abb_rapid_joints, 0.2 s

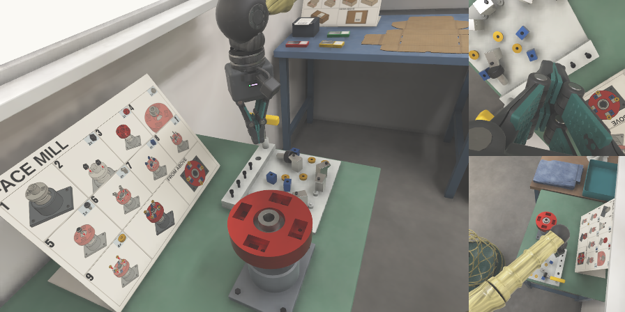R joints 118 26 58 90 -64 -74 -65, 812 -76 171, 0 0 -100, 88 47 0, 0. Torso joints 569. Base. Camera 658 434 522, 30 -73 -61, -95 -28 -14
MoveAbsJ [118.0,26.4,58.3,89.8,-64.0,-73.5,-65.5], vmax, fine, tool0;
g_MoveTo 0.0;
Set_torso [568.5];
Set_base [0.0,0.0,0.0];

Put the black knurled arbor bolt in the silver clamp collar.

MoveAbsJ [119.4,26.5,56.4,90.7,-62.9,-72.3,-55.8], vmax, fine, tool0;
g_MoveTo 1.0;
